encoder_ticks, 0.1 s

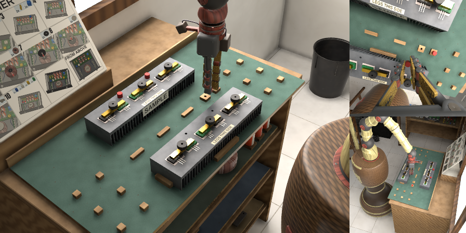R joints 62 6 36 102 0 35 155, 255 -430 112, 0 -1 -100, -60 -80 1, 13. Torso joints 210. Base. Camera 616 502 890, -20 -72 -67, -96 28 -2
2757,2119,2458,3207,2043,2451,3809,13,210,0,0,2048

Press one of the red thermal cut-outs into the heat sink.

2726,2086,2471,3250,2047,2435,3837,0,210,0,0,2048
